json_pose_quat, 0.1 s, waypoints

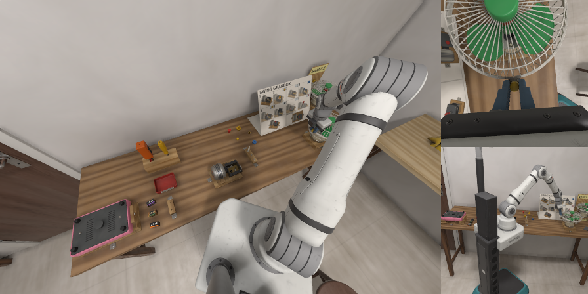R 677 -170 165, 20 -23 -95, -78 -63 -1, 15. Base. Head 17 56. Camera -10 171 795, 54 17 -82, 30 -96 0
{"arm": {"position": [0.677, -0.170, 0.165], "rotation": [0.064, 0.891, -0.427, 0.142], "gripper": 0.015}, "base": [0.000, 0.000, 0.000], "head": [0.300, 0.970]}

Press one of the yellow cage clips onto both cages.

{"arm": {"position": [0.676, -0.171, 0.148], "rotation": [0.067, 0.892, -0.426, 0.135], "gripper": 0.000}, "base": [0.000, 0.000, -0.001], "head": [0.295, 0.969]}
